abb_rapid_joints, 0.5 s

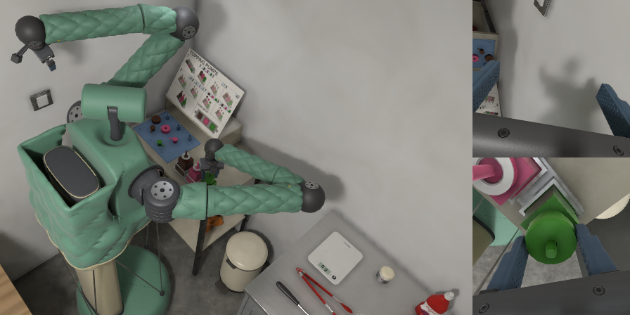R joints 94 41 -113 138 -104 74 -143, 474 -96 139, 0 0 -100, 88 -47 0, 54. L joints 134 -14 9 136 -148 -96 -158, 7 362 749, 23 51 -83, -12 86 50, 110. Torso joints 751. Base. Camera -418 -879 1713, 52 38 -76, 72 -68 15
T_ROB_R: MoveAbsJ [93.9,41.0,-113.2,138.2,-104.2,74.2,-143.4], vmax, fine, tool0;
T_ROB_R: g_MoveTo 53.9;
T_ROB_L: MoveAbsJ [133.6,-13.7,9.4,136.4,-148.4,-96.0,-158.0], vmax, fine, tool0;
T_ROB_L: g_MoveTo 110.0;
Set_torso [751.4];
Set_base [0.0,0.0,0.0];

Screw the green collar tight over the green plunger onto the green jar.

T_ROB_R: MoveAbsJ [87.9,42.4,-108.1,137.8,-106.0,78.2,-83.4], vmax, fine, tool0;
T_ROB_R: g_MoveTo 45.9;
T_ROB_L: MoveAbsJ [133.6,-13.7,9.4,136.7,-148.4,-95.8,-158.1], vmax, fine, tool0;
Set_torso [753.8];
